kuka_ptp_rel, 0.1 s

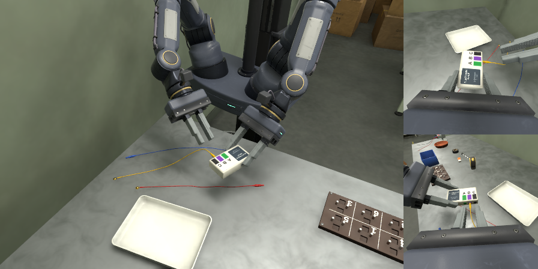R joints -32 54 -2 75 49 30 96, 554 224 139, 22 79 -57, 96 -27 0, 20. L joints -6 15 -31 117 85 20 61, 521 311 108, 75 -18 -64, -23 -97 0, 55. Torso joints 418. Camera 1020 590 657, -59 -48 -65, -63 78 1

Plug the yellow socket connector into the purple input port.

R: PTP_REL {A1 1.40, A2 -2.52, A3 -0.27, A4 1.68, A5 -0.37, A6 1.58, A7 -0.63}
L: PTP_REL {A1 -0.61, A2 1.58, A3 1.30, A4 -0.98, A5 5.83, A6 -2.65, A7 -3.02}
L: GRIP(45.8)
